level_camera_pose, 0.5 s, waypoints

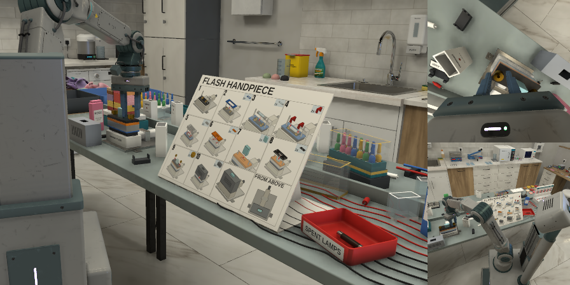R -260 266 1361, -1 100 0, -97 -1 24, 32. Base. Camera 384, 1 25 97, 100 -2 0
R435566590499600500403499524032 B500500500

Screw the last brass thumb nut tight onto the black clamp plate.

R435567590499600500432499427032
